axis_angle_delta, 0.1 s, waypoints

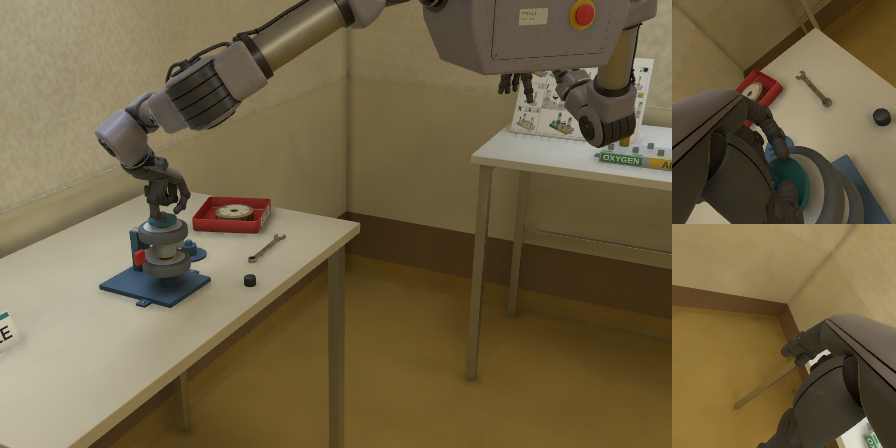R 522 -339 325, 0 0 -100, 100 0 0, 96, tips 15 -12 123, 26 105 124, 5 106 125, -16 106 122, -40 102 103. L 377 554 165, 0 0 -100, -72 69 0, 10, tips 16 -29 109, 22 -64 109, 5 -43 74, -11 -40 66, -27 -38 59. Base. Camera -1126 723 737, 88 -31 -37, -33 -94 0

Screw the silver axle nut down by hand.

right position: 0.0 0.0 0.0
left position: 1.6 0.9 0.0; rotation: -0.02 -0.01 1.00 8.0; gripper: 1.0; index: 0.0 0.0 0.0; middle: 0.0 0.0 -0.1; ring: 0.0 0.0 -0.1; little: 0.0 0.0 0.0
base: 0.0 0.0 0.0
